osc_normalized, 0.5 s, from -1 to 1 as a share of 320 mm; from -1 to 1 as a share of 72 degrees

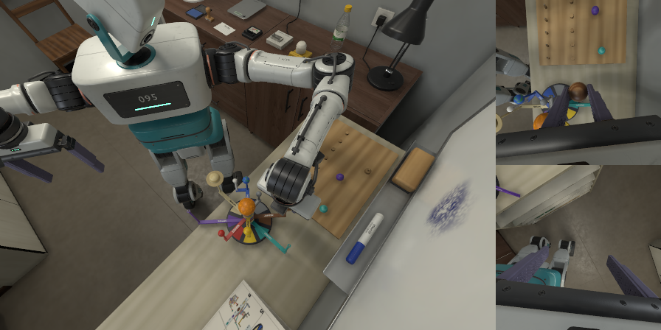R 283 -233 275, 0 0 -100, 0 -100 0, 128. L 463 316 194, -14 15 -98, 73 68 0, 38. Base. Camera 636 200 785, -47 5 -88, 19 98 -5

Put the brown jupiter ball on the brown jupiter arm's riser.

[0.000, 0.000, 0.000, 0.000, 0.000, 0.000, -1.00, -0.001, 0.011, -0.037, 0.000, 0.000, 0.000, 0.55, 0.000, 0.000, 0.000]
